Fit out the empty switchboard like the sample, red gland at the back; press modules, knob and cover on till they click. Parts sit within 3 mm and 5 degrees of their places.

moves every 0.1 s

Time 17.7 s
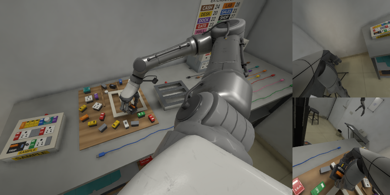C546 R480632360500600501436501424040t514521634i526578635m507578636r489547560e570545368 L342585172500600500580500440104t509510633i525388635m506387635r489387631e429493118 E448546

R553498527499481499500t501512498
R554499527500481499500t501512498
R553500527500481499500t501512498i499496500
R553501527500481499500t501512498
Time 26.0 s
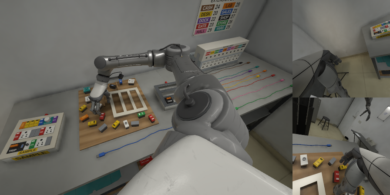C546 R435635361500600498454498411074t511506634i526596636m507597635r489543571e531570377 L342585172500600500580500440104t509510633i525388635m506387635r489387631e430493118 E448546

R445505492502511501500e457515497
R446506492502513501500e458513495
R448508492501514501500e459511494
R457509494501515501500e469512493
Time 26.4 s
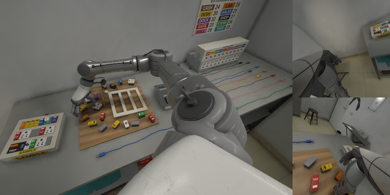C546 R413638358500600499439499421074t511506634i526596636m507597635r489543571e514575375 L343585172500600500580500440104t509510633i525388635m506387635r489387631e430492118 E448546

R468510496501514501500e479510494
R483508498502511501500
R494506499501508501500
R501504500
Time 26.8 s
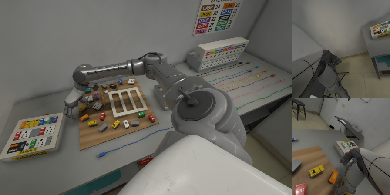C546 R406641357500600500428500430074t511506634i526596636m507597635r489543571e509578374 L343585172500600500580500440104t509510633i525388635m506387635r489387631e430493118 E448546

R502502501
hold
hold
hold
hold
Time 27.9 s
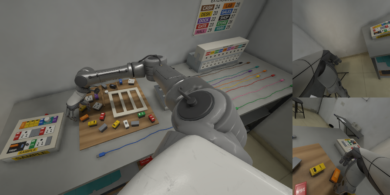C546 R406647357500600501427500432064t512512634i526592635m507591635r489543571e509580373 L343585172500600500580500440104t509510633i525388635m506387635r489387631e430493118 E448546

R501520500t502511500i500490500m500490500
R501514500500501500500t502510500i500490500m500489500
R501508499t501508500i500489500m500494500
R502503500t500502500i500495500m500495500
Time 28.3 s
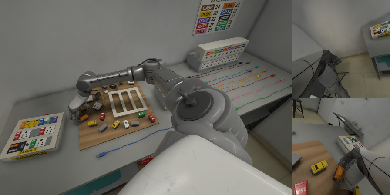C546 R406652357500600501426500433042t514521634i526580636m507581635r489543571e508584372 L343585172500600500580500440104t509510633i525388635m506387635r489387631e430493118 E448546

R502501500t500498500i500501500m500499500
Rt500503499i500500499m500498499r500500499
Rt501509499i499496499m500497499r500500497
Rt501511498i499495499m500496499
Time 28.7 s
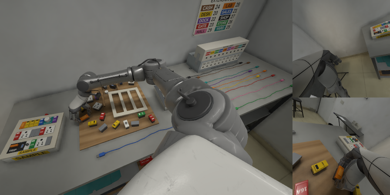C546 R406652357500600501426501433041t514522634i525580635m507580635r489544569e508584372 L343585172500600500580500440104t509510633i525388635m506387635r489387631e430493118 E448546

Rt500510499r500500497
Rt500510499i500494500m500494499r500500497
Rt500510499r500500497
R501498500t500510498r500500497
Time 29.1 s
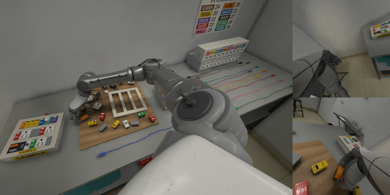C546 R406652357500600501426501433041t514522634i526579636m507579635r489544566e508584372 L343585172500600500580500440104t509510633i525388635m506387635r489387631e430493118 E448546

R501490500t500511498r500501497
R501480500t500511498r500501497
R502472500500502500500t500511498r500501497
R503470500500506500500t500511498
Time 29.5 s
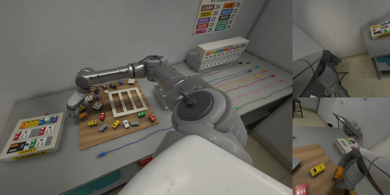C546 R407644357500600501425501434041t514522634i526579636m507579635r489545562e510581373 L343585172500600500580500440104t509510633i525388635m506387635r489387631e430493118 E448546

R507476503500512500500t500511498r500501498
R512484506500516500500t500511498e520489506
R519490509500519500500t500511498r499502499e527490506
R524491512500519501500t500511498
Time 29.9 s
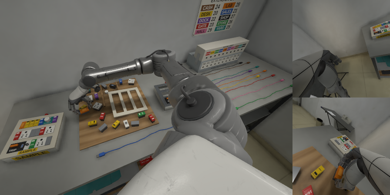C546 R412638360501600501412501453041t514522634i526579636m507579635r489546560e518575376 L343585172500600500580500440104t509510633i525388635m506387635r489387631e430493118 E448546

R530492514500519501500t500511498
R536492517499519500500t500511498
R541493520499519500500t501511498i499495499
R544494522500519500500t501511498
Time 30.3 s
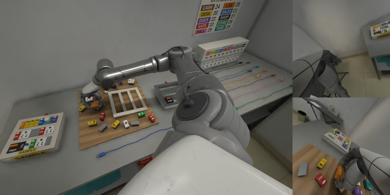C546 R426635367500600501402500479040t514522634i526579636m507579635r488547560e535572377 L343584172500600500580500440104t509510633i525388635m506387635r489387631e430493118 E448546

R547495524500519500500t501511498
R548495524500519500500t500511498
R550496525500518500500t500511498
R550497525500517500500t500511498
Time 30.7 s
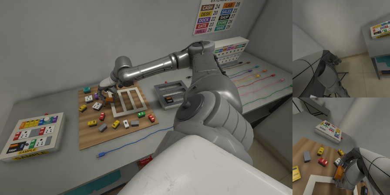C546 R446633377500600501400500505040t514522634i525579636m507579635r488547560e555565374 L342584172500600500580500440104t509510633i525388635m506387635r489387631e430493118 E448546

R550497525500517500500t500511498
R550498525500517500500t500511498
R550498525500516500500t500511498
R550498525500516499500t500511498
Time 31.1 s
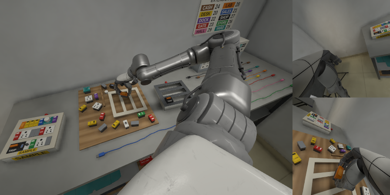C546 R466632388499600500404499528040t514522634i525579636m507579635r488547560e571554368 L342584172500600500580500440104t509510633i525388635m506387635r489387631e430493118 E448546

R550499525500516499500t500511498
R549499525501516500500t500511498
R549499525501517500500t500511498
R550500525500518500500t500511498
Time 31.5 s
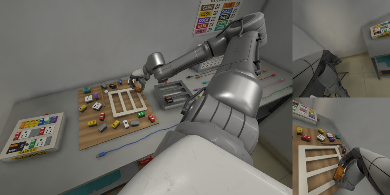C546 R486632399500600501414499550040t514522634i525579636m507579635r488547560e580541362 L342584172500600500580500440104t509510633i525388635m506387635r489387631e429493118 E448546

R550501524500518500500t500511498
R549501524500519500500t500511498
R546502522500519500500t500511498
R544502521500519500500t500511498
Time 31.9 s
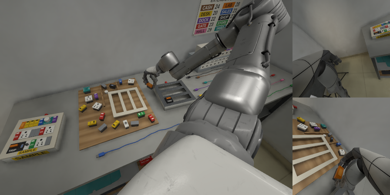C546 R505633409500600501430499571040t514522634i525579636m507579635r488547560e581528357 L342584172500600500580500440104t509510633i525388635m506387635r489387631e429493118 E448546

R540502519500519500500t500511498
R536502517500520500500t500511498
R530503513500520500500t500511498
R524503510500519500500t500511498
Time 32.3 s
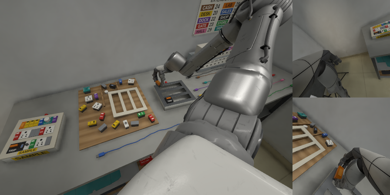C546 R518634416500600501452499588040t514522634i525579636m507579635r488547560e580522356 L342584172500600500580500440104t509510633i525388635m506387635r489387631e429493118 E448546

R517503507500517500500t500511498
R511503504500515500500t500511498
R506502501500511500500t500511498
R503501499501508499500t500511498
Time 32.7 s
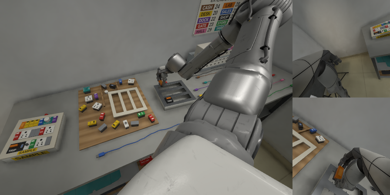C546 R522636418500600500469500595040t514522634i525579636m507579635r488547560e580523356 L342584172500600500580500440104t509510633i525388635m506387635r489387631e429493118 E448546

Rt500511498
Rt500511498
R501499499500500500500t500511498
Rt500511498
R500500500t500514498i500493499m499494499
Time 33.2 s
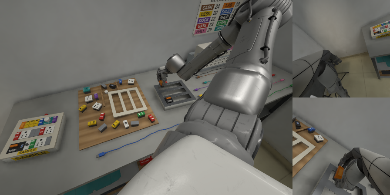C546 R522636418500600501472500596040t514522634i525579636m507579635r488547560e580524356 L342584172500600500580500440104t509510633i525388635m506387635r489387631e429493118 E448546

R498505502496500499500t501523494i499489497m499489497r500499501
R496511504492500498500t502527492i499486496m499487496
R497514503492500498500t502528492i499485497m500486496
R498512501494500499500t502527493
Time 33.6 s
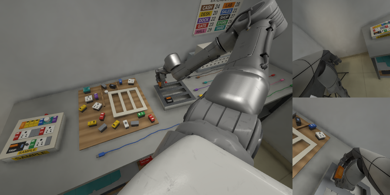C546 R521641419502600491472509595039t514523634i526578635m507579635r488546561e583532358 L342584172500600500580500440104t509510633i525388635m506387635r489387631e429493118 E448546

R499508500t502527493i498485497r500501499
R500504499t502525493i498486497
R500502500t501522494i498489497m499489497
R500503501501500500500t501519496i499490498m499490498
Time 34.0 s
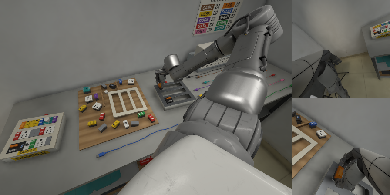C546 R521643419503599490472511595039t514523634i526578635m506578635r488547560e584536358 L342584172500600500580500440104t509510633i525388635m506387635r489387631e429493118 E448546

R501505499504500501500t501517496i499491498m500491498
R501506496507500502500t501518496e503504499
R501507495508500502500t501518497i499492499m500493498
R501507496506500502500t501520496m499492498
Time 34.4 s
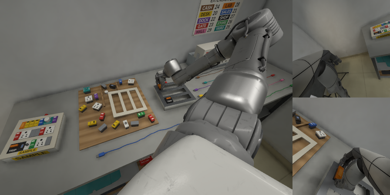C546 R521645419501600499472502596040t514522634i526578635m507578635r488547560e585538358 L342585172500600500580500440104t509510633i525388635m506387635r489387631e429493118 E448546

R501507497t501522495i499490498m499491497
Rt501521495
Rt501520496i499490498
Rt501521496m500491498
Rt501516497i499493499m500493499
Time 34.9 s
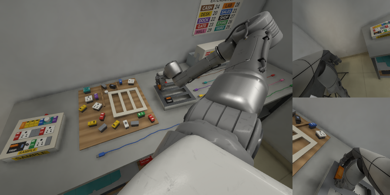C546 R521646419500600500472500596040t514522634i526578635m506578635r488547560e586540358 L342585172500600500580500440104t509510633i525388635m506387635r489387631e429493118 E448546

R501500498t500506499i500497499m500498499
R501498498t500499500i500501500m500500499
R501497498m500500499
R501494498t500499500m500501500
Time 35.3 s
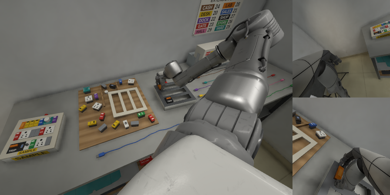C546 R521646418500600500472500596043t514520634i526580636m506580635r488547560e585538357 L342584172500600500580500440104t509510633i525388635m506387635r489387631e429493118 E448546

R501485498501500501500i500501500
R500477500t500497500i500503500m500502500
R496481510502500500500t499494500i500507500m500506500r500498503
R492490521503500501500t499492500i500509500m500509500r500499505
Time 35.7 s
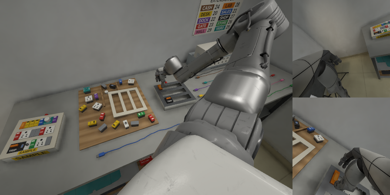C546 R520639421499600502472498596052t513516634i526585636m506584635r488546562e584532358 L342585172500600500580500440104t509510633i525388635m506387635r489387631e429493118 E448546

R490498527503500501500t498491500i500510500m500511500r500499506
R491502525t498490500i500510500m500511500r501499506
R493504517502500500500r501499505
R497506508r500498504
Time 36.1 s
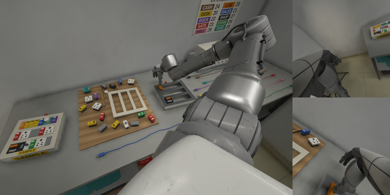C546 R516640430499600504472495596074t511506634i526596636m506597635r489544569e584542359 L342584172500600500580500440104t509510633i525388635m506387635r489387631e429493117 E448546

R499507501r500499503
R500508499
R500509499
R501513499
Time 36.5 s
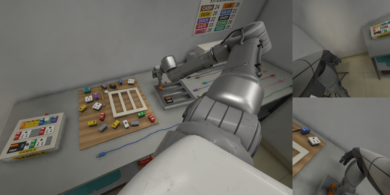C546 R516642431499600505471495596076t511504634i526596636m506597635r489544571e585546360 L342585172500600500580500440104t509510633i525388635m506387635r489387631e429493119 E448546

R501517499t500501500
R502520499
R502521499501500501500t500502500
hold
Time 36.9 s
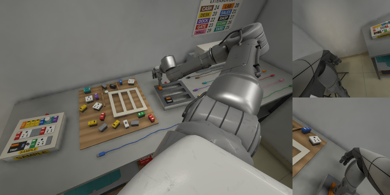C546 R516643432500600502471498596075t511505633i526596636m506597635r489544571e584547362 L342585173500600500580500440104t509510633i525388635m506387635r489387631e429493120 E448546

hold
hold
hold
R501504499t500502501m500499500
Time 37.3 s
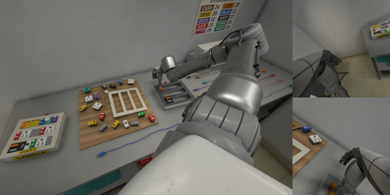C546 R516644431500600502471498596075t511505633i526596636m506597635r489544571e584548361 L342585172500600500580500440104t509510633i525388635m506387635r489387631e429493119 E448546

R499494499
R488484497
R475477492502498501500
R461479487t500499500
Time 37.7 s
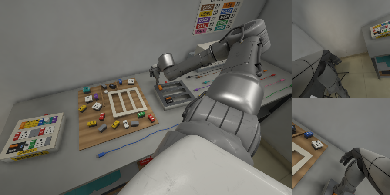C546 R509638428499600504470496595073t511507634i526596636m506596635r489544571e583545360 L342584172500600500580500440104t509510633i525388635m506387635r489387631e429493118 E448546

R452486484500498500500
R447492483500498500500
R446495483
R447497484499498500500
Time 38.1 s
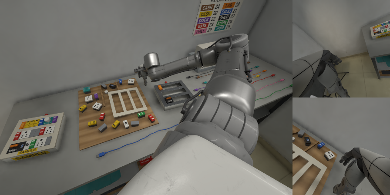C546 R488635422499600503468496595074t511506634i526596636m506596635r489544571e578556364 L342584172500600500580500440104t509510633i525388635m506387635r489387631e429493118 E448546

R447497483e470533514
R447497483
R446497482500499500500
R446499483
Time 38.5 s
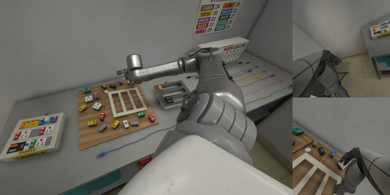C546 R466634415499600502466497594074t511506634i526596636m506596635r489544571e564570370 L342585172500600500580500440104t509510633i525388635m506387635r489387631e429493118 E448546

R447499483500498500500
R447500483
R447500483500499500500e451521506
R447501483500499500500
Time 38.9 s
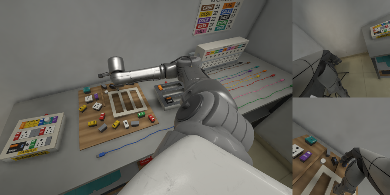C546 R444635408499600502465498594074t511506634i526596636m506596635r489544571e545581373 L342585172500600500580500440104t509510633i525388635m506387635r489387631e430493118 E448546

R447501484500498500500
R448502483
R448503483500499500500
R447504483499499500500
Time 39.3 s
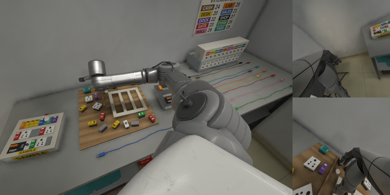C546 R422636402500600501463499593074t511506634i526596636m506596635r489544571e524588372 L343585172500600500580500440104t509510633i525388635m506387635r489387631e430493118 E448546

R448506484499498500500e448508492
R454507486e454505491
R462508488500498501500
R474509491500498501500
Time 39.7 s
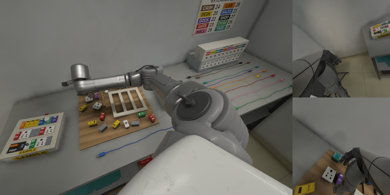C546 R404639396500600500460500592074t511506634i526596636m506596635r489544571e505590369 L343585172500600500580500440104t509510633i525388635m506387635r489387631e431493118 E448546

R485509495
R495506499
hold
hold
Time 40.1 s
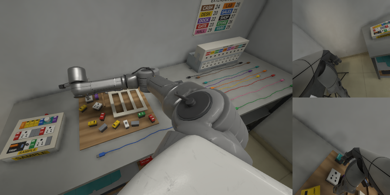C546 R401641395500600500460500592074t511506634i526596636m506596635r489544571e501592367 L343585172500600500580500440104t509510633i525388635m506387635r489387631e430493118 E448546

hold
R502509500t500501500i500499500m500498500
R502519500t501504500i500496500m500495500
R502523500t501507500i500492500m500492500
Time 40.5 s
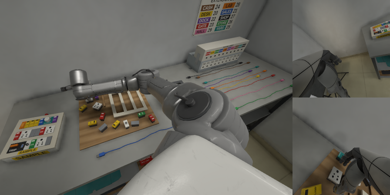C546 R401647395500600500460500592068t512508634i526593636m506593635r489544571e501594366 L343585172500600500580500440104t509510633i525388635m506387635r489387631e430493118 E448546

R501519500t502510500i500490500m500490500
R501514500t502510500i500489500m500489500
R502509500t502510500i500489500m500489500
Rt501508500i500495500m500495500
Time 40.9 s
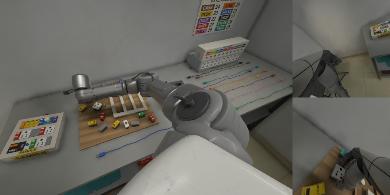C546 R401652395500600500460500592043t514520634i526580636m506579635r489544571e501597364 L343585172500600500580500440104t509510633i525388635m506387635r489387631e430493118 E448546

Rt500502500i500495500m500496500
R501500500i500498500m500499500
R501500500t500505499i499496499m500496499r500500498
Rt501511498i499495499m500495499r500500497
Rt500511498r500500497
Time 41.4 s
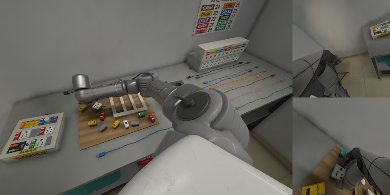C546 R401652395500600500460500592041t514521634i526578635m506578635r489544569e501597364 L343585172500600500580500440104t509510633i525388635m506387635r489387631e430493118 E448546

Rt501512498i500493499m500494498r500500497
Rt501511498r500500497
R501498500t500511498r500500497
R501489500t500512498i499494499m500494499r500500497
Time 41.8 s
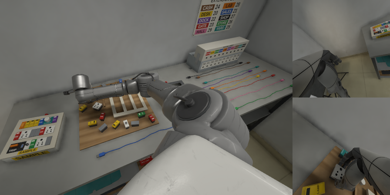C546 R401652395500600500460500592040t514521634i526578635m507578635r489544565e501597364 L343585172500600500580500440104t509510633i525388635m506387635r489387631e430493118 E448546

R502478500t501512498r500501497e499488506
R508467501499501500500t501512498r500501497
R518463501t501512498r500501497
R534470502500501500500t501512498r500501498
